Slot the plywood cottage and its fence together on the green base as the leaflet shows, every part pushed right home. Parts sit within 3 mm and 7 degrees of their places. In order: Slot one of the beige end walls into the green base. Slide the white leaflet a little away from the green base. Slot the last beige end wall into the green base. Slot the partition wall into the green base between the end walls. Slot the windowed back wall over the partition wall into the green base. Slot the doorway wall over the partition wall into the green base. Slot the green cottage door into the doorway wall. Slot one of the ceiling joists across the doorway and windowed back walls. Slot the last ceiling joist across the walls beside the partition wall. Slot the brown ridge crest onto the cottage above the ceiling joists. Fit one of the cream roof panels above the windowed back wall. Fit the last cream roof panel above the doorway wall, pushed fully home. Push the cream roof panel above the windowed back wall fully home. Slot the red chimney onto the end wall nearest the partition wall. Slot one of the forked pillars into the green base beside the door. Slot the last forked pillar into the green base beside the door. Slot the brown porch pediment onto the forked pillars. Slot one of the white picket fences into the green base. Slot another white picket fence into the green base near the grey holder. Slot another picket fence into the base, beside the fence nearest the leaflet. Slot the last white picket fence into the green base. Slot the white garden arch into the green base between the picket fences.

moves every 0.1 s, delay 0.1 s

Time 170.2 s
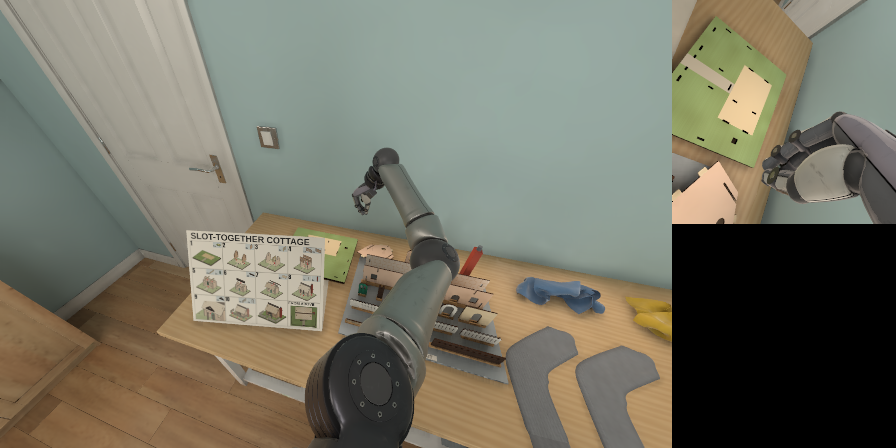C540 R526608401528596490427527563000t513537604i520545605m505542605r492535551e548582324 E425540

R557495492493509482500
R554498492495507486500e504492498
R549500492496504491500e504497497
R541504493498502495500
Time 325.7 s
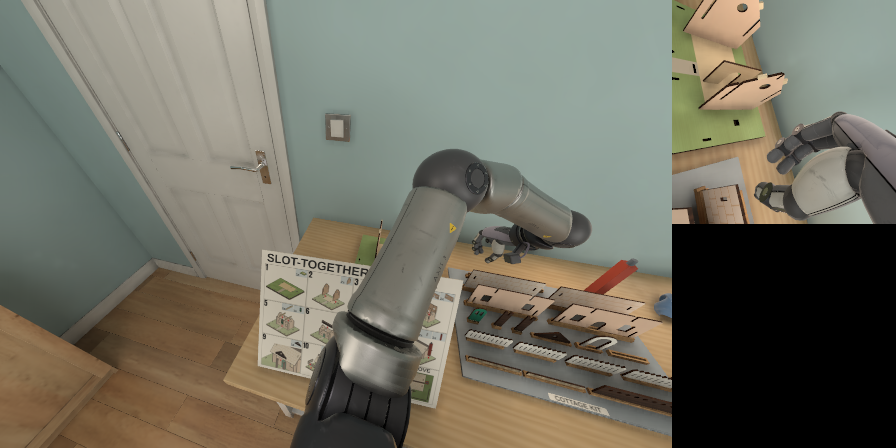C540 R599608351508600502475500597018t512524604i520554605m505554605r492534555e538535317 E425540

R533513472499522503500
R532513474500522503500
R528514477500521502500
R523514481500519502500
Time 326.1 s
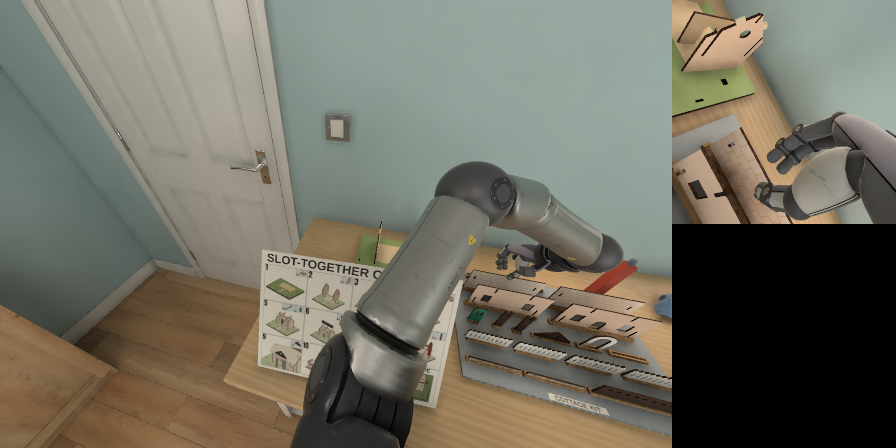C540 R611613342503600500502500600018t512524604i520554605m505554605r492534555e545537314 E425540

R516514487500517502500
R510513491500514502500
R505509495
R501504497500504500500
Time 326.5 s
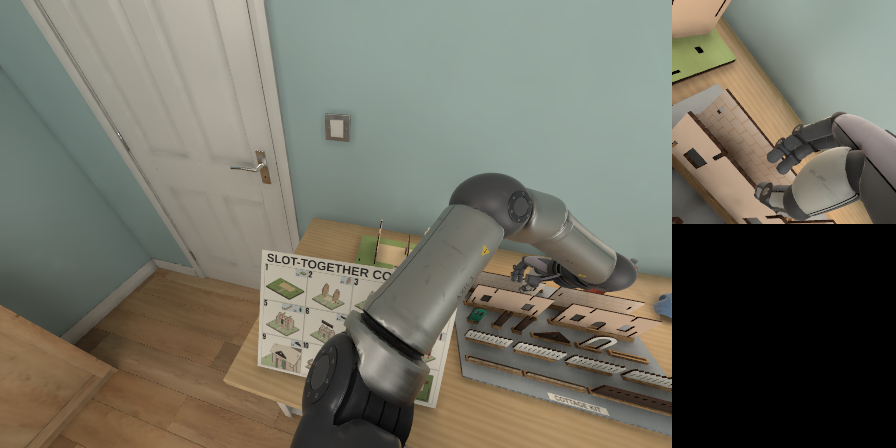C540 R618618337500600500523500597018t512524604i520554605m505554605r492534555e549540312 E425540

R499500499
hold
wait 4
R499498500
hold
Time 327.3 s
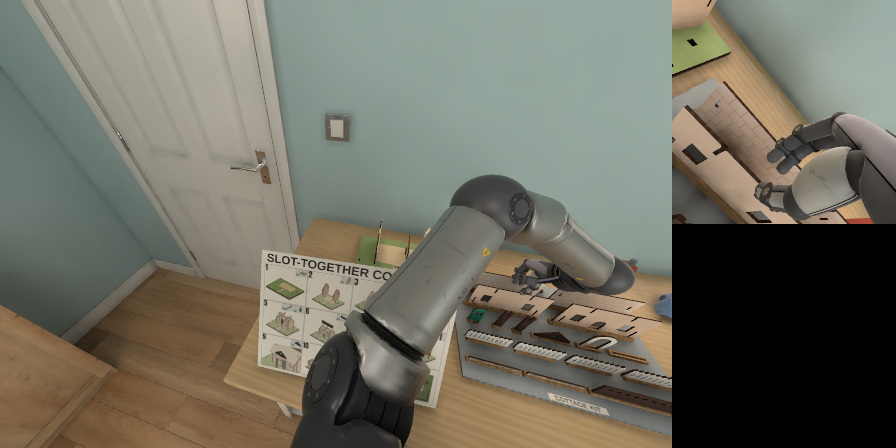C540 R619619336500600500527500596018t512524604i520554605m505554605r492534555e550540312 E425540

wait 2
R498505500
R498512500
R498518500
R499518500t500504500i500497500m500496500
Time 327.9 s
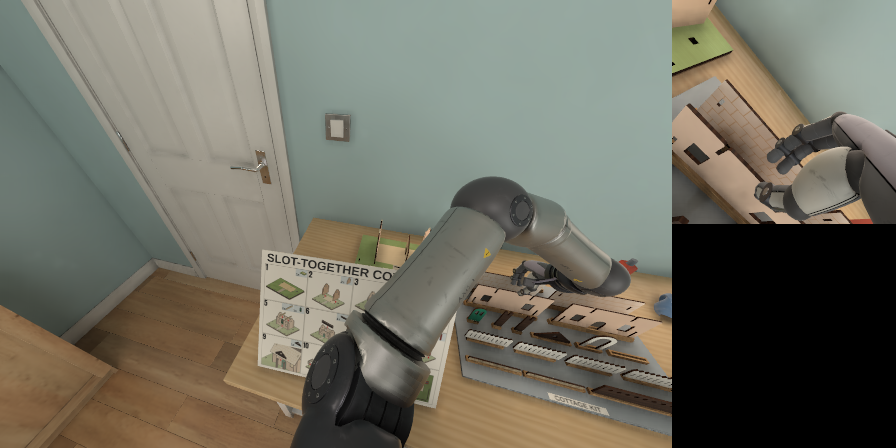C540 R619622336500600500527500596018t512524604i520554605m505554605r492534555e550541312 E425540

R499516500t500505500i500496500m500495500
R499511499i500496500
R499507499t500505500i500495500m500495500
R499502499t500504500i500495500m500495500
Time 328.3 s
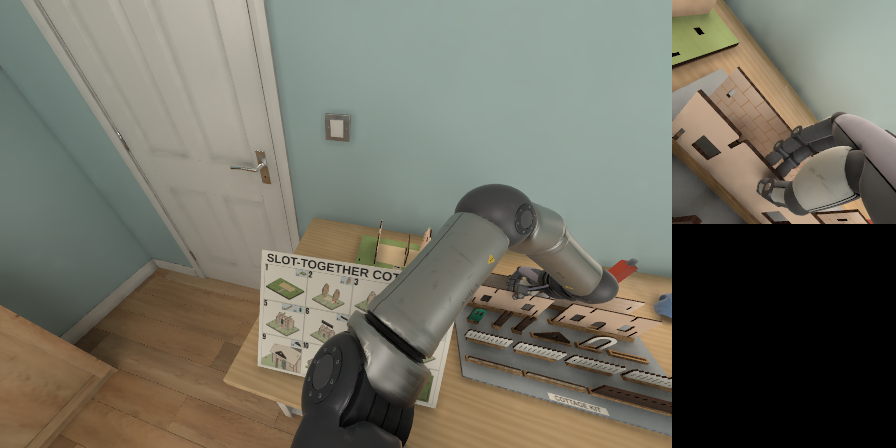C540 R618627336500600500527500596009t512528604i520551605m505550605r492534555e552544311 E425540

Rt500504500i500495500m500495500
Rt500505500i500495500m500495500
Rt500502500i500495500m500499500
Rt500504499i499499500m500498499
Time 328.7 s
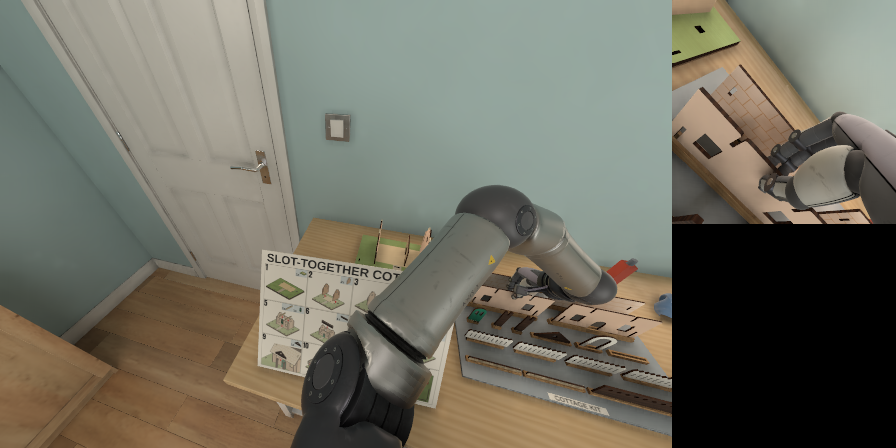C540 R619628336500600500527500596002t512531605i520546606m505545606r492534555e553544311 E425540

Rt501509496i499497498m500496497r500500498
Rt502514494i498496497m500494496
Ri499495497r500500497
Ri499494497m499494497
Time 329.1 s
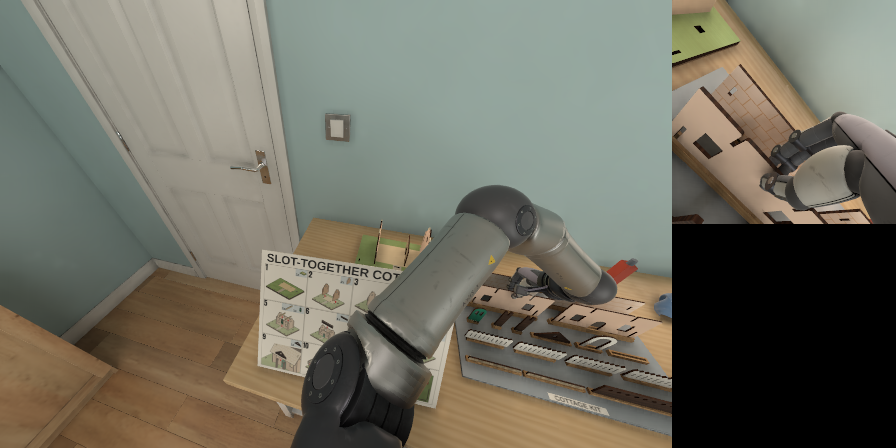C540 R619628336500600500527500596000t513533604i520545605m506545605r492534554e553544311 E425540

R498495499t501512496i499494498m499493497r500500498
R498489499r500500498
R498482499
R499475499r500500498
